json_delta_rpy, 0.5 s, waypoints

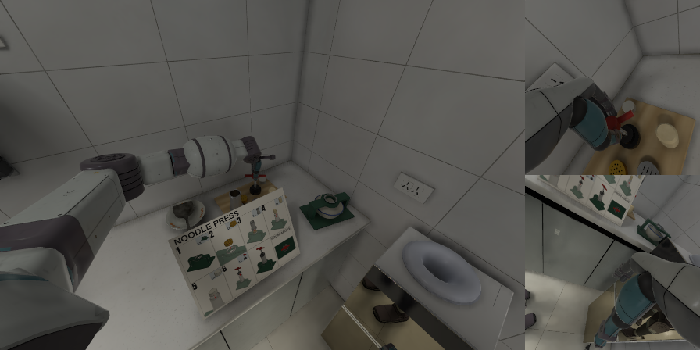R 244 -300 26, 0 0 -100, 82 58 -1, 119, tips 21 -14 152, 30 130 154, 6 130 154. L 839 305 139, 0 1 -100, -95 -31 0, 28, tips 22 -33 153, 30 -82 154, 6 -83 154. Base. Head 18 38. Camera 109 27 754, 74 25 -62, 31 -95 0

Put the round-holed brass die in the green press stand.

{"right": {"position": {"x": -0.1, "y": 0.2, "z": -0.5}, "thumb": {"thumb_x": -0.1, "thumb_y": 0.1, "thumb_z": 0.0}, "index": {"index_x": 0.0, "index_y": -0.1, "index_z": 0.0}, "middle": {"middle_x": 0.0, "middle_y": -0.1, "middle_z": 0.0}}, "left": {"position": {"x": 0.8, "y": -1.3, "z": -5.2}, "rotation": {"roll": -0.5, "pitch": -0.2, "yaw": -2.5}, "grip": 0.12, "thumb": {"thumb_x": 2.8, "thumb_y": -25.4, "thumb_z": -7.9}, "index": {"index_x": -0.6, "index_y": 17.2, "index_z": -5.1}, "middle": {"middle_x": 0.5, "middle_y": 9.1, "middle_z": -3.1}}}
